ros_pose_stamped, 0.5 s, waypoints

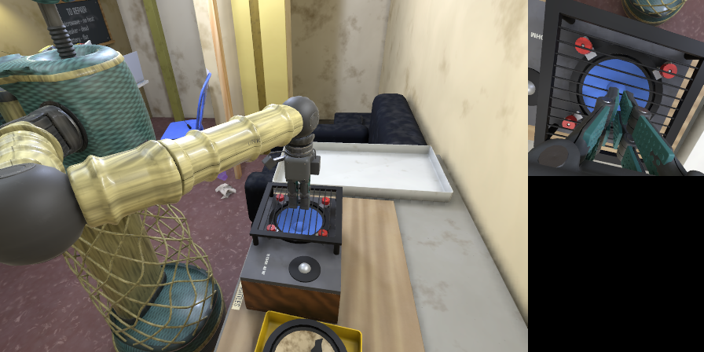R 721 -80 1066, -1 0 -100, -7 100 0, 6. Base. Camera 854 -664 1551, -30 78 -56, 95 31 -8
pose: {position: {x: 0.7211, y: -0.0797, z: 1.0665}, orientation: {x: 0.034, y: -0.999, z: 0.000, w: 0.003}}
gripper: {position: 0.0057}
base: {forward: 0.0000, left: 0.0000, turn_left: 0.000}

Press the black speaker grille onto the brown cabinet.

pose: {position: {x: 0.7220, y: -0.0804, z: 1.0627}, orientation: {x: 0.045, y: -0.999, z: -0.001, w: 0.001}}
gripper: {position: 0.0078}
base: {forward: 0.0001, left: 0.0000, turn_left: 0.000}
